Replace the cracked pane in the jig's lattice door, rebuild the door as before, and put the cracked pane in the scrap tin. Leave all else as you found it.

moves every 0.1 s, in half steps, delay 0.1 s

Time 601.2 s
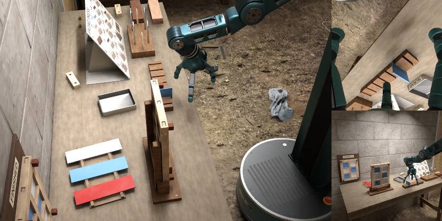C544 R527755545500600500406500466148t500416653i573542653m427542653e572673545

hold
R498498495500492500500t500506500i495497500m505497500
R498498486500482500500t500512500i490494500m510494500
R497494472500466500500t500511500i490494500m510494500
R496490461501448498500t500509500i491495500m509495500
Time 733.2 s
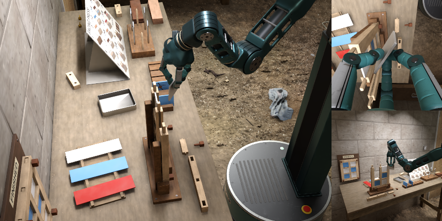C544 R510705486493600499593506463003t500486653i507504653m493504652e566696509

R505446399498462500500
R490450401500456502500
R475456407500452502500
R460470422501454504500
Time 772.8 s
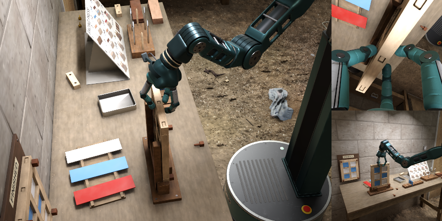C544 R498708467492600499598508516039t500470652i523514652m476514652e563689506

Ri502501500
hold
R500490502
R500476500m501500500
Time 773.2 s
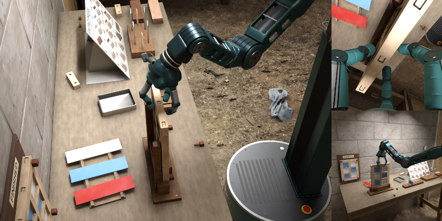C544 R498708467492600499598508516047t500469652i527516652m473516652e563689506

R500460500500502502500
R504450501499502506500
R519456507498500514500
R544472517496500524500
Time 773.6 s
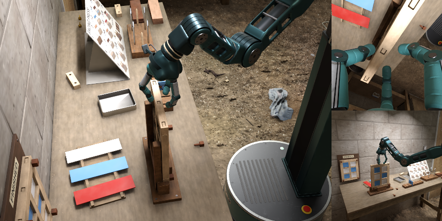C544 R499700468489599498598511515046t500469652i527516652m473516652e562686504

R564502529495500530500
R575528535495500530500
R573556536495500528500
R565576535496500526500
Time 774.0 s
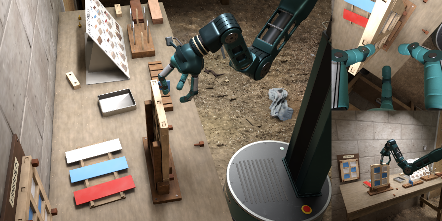C544 R513703474466594494593534515046t500469652i527516652m473515652e577707509

R555592534498500524500
R544600530498500522500
R537602524497500520500
R531604521497500518500
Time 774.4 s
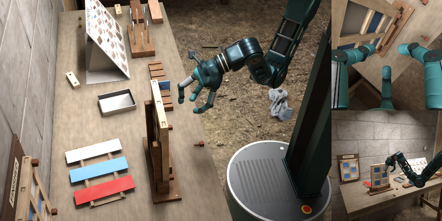C544 R522720480453588492587548514046t500469652i527516652m473515652e593722520

R529606521497500518500
R527608523497500518500
R527606523497500518500
R527606523497500518500
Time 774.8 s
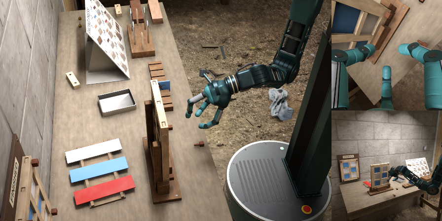C544 R528745485440580490579560512046t500469652i527516652m473515652e613733542

R530604525497500518500
R536602528497500518500
R536592528497500516500
R534580526498500514500
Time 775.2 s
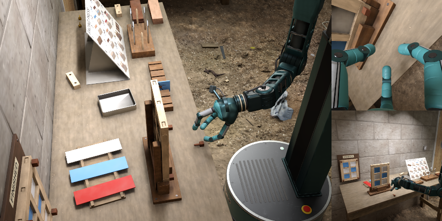C544 R534763490432572489571569512046t500469652i527516652m473515652e621734552

R529560521496500512500
R522542516497500508500
R511522508
R504508503
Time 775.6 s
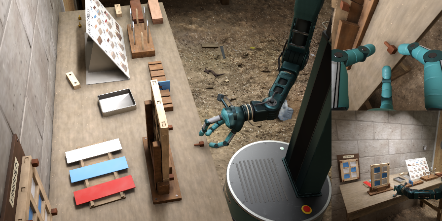C544 R539775494427567487566574511046t500469652i527516652m473515652e625734559

hold
hold
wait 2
R500498500
hold
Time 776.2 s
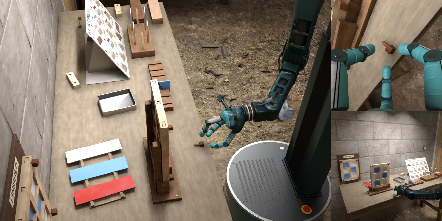C544 R539775494427567488566574510046t500469652i527516652m473515652e625734559

hold
hold
R492506499502498502500t500504500i496498500m504498500
R482514499
R478520498t500504500i496498500m504498500
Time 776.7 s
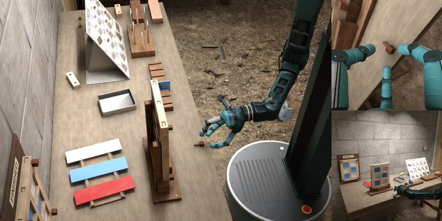C544 R539775494427567487566574511044t500469652i527515652m474515652e625734559

R478520496500498500500t500504500i496498500m504498500
R482518497i496498499m504498499
R486512498t500512496i484491493m516491493
R492506499t500501499i498499499m502499499
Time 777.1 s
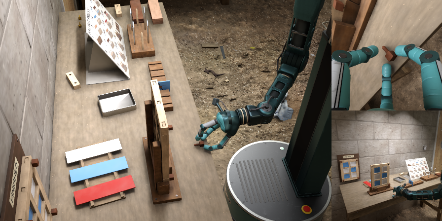C544 R534780493426566487565575512031t500476652i521512652m480512652e623734555

Rt500510497i488493495m512493495
Rt500495503i506504504m493504504
Ri507504504m492505504
Ri509505504m491505504
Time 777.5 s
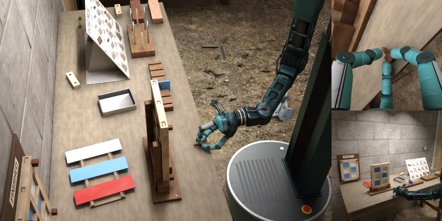C544 R533780493426566487565575512018t500482650i515509650m485509650e623734555

Ri490494499m510494499
Ri491495500m509495501
Ri491495500m507496501
Ri489494498
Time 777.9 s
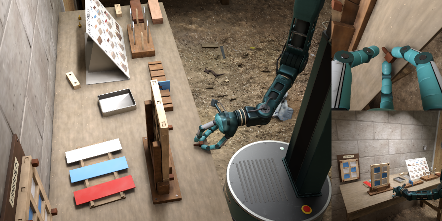C544 R533780493426566487565575512022t500476653i515509654m485509654e623734555

Ri487492495
Ri489494495m504498498
Ri492496497m506497498
Ri494497497m507496497
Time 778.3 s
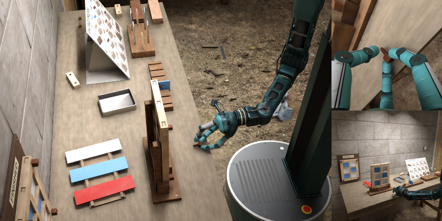C544 R533780493426566487565575512021t500476653i511506654m483510656e623734555

Ri494498498m507495497
hold
R500502500
hold
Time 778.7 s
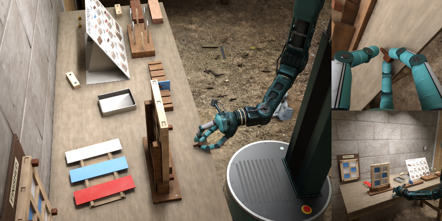C544 R533780493426566487565575512021t500476653i511507655m483510656e623734555

hold
R500486500
R498468498
R497444491
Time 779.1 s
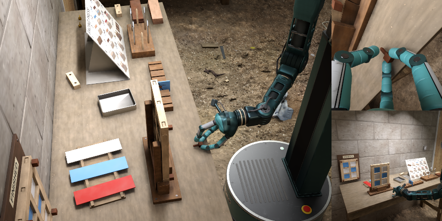C544 R533779493426566487565575512021t500476653i511507655m483510656e623734555

R495428481
R490414464
R484410451500500502500
R479408442
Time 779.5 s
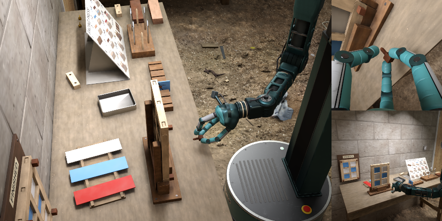C544 R532765489427567487565575512021t500476653i511507655m483510656e622735554

R478410438500502502500
R478410436
R478412436
R480412436500500502500
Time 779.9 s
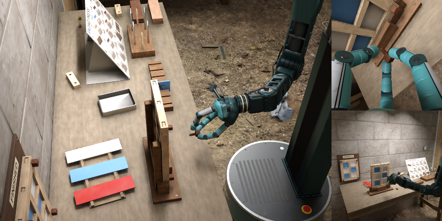C544 R528746477426566487565575511021t500476653i511507655m483510656e615733542

R480410438
R480410438
R480410438500500502500
R480412438
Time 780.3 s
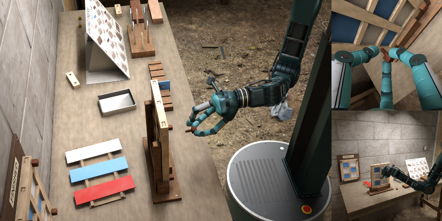C544 R523725462425565487564576511021t500476653i511507655m483510656e605727522

R478414440
R471426444
R467442454500500502500
R466468472
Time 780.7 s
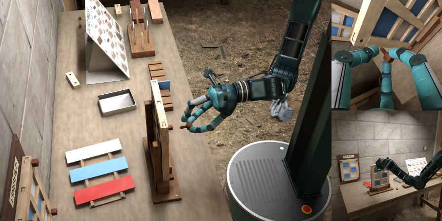C544 R519710451425565488564576511021t500476653i511507655m483510656e600720511

R472488487
R482498497
R494500501
hold
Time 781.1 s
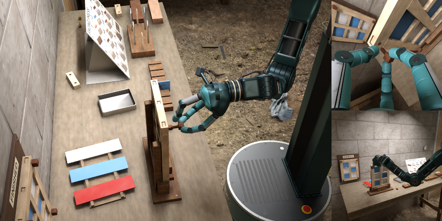C544 R513706447424564488563577511021t500476653i511507655m483510656e596715506

hold
hold
hold
R498500502500504500500
R496500501498510498500
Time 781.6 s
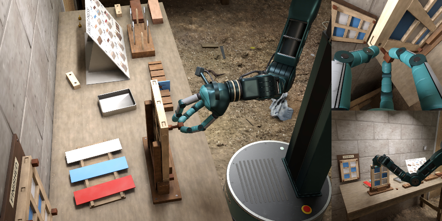C544 R513706447424564487563577511021t500476653i511507655m483510656e596715506

R494498501498510498500
R492500499500506498500
R492500499
R490500500
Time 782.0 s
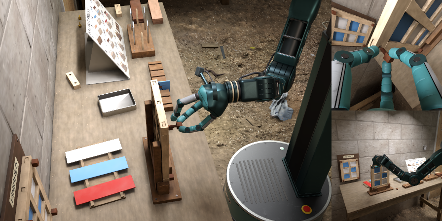C544 R512706447424565491564576507021t500476653i511507655m483510656e595714504

R490500500
R490500498
R488500498
R488500498
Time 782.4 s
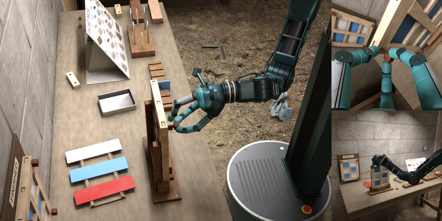C544 R510706447424565492565576507021t500476653i511507655m483510656e594713504

R488500498
R486500498
R486500500
R488500498
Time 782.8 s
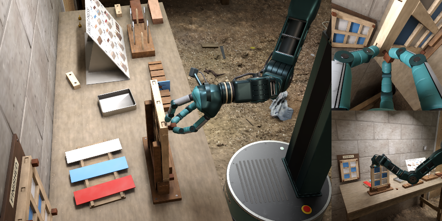C544 R508706446424565492565576507021t500476653i511507655m483510656e592712503

R490500498
R492500499
R494500499
hold
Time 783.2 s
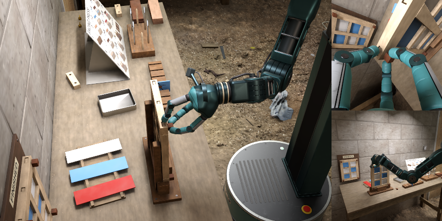C544 R506706446424565492565576507021t500476653i511507655m483510656e591711503

hold
Ri495497498m505497498
Ri498499499m502499499
Ri501500500m499500500
Rt500498500i501501500m499501500
Rt500497500i502501500m499501500
Rt500497500i502501500m498501500
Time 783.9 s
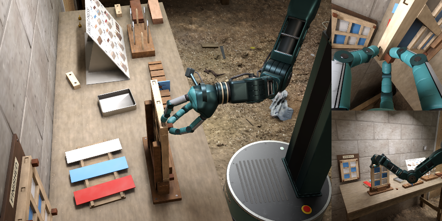C544 R505706446424565492565576507025t500474653i513508655m481511656e591711503

Rt500495500i505503499m495503499
Rt500495500i510506499m494504498
Rt500498499i508505498m496502497
Rt500502500m499501498
